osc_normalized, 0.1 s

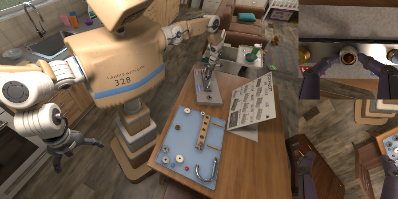R 296 -336 1163, 0 0 -100, 0 100 0, 126, tips 0 -74 146, 0 74 147. L 50 712 833, 0 -1 -100, 80 -61 0, 33, tips 0 26 145, 0 -24 146. Base. Camera 577 -229 1663, -55 35 -76, 56 83 -2

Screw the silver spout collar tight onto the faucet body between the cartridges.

[0.000, 0.000, 0.000, 0.000, 0.000, 0.000, -1.00, 0.000, 0.000, 0.000, 0.000, 0.000, 0.000, 0.000, 0.000, 0.000, -0.002, 0.000, -0.190, 0.46, 0.000, 0.026, 0.004, 0.000, -0.032, 0.004, 0.000, 0.000, 0.000]
